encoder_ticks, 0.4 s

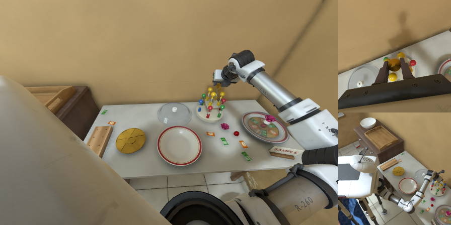R joints 42 98 -73 99 -101 71 33, 863 131 1011, 58 29 -76, 45 -89 0, 30. Torso joints 537. Base. Head 34 44. Camera 238 46 1332, 60 40 -69, 56 -83 0
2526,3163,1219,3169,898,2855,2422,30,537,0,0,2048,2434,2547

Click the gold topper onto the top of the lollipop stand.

2527,3158,1214,3172,893,2850,2424,0,537,0,0,2048,2434,2548
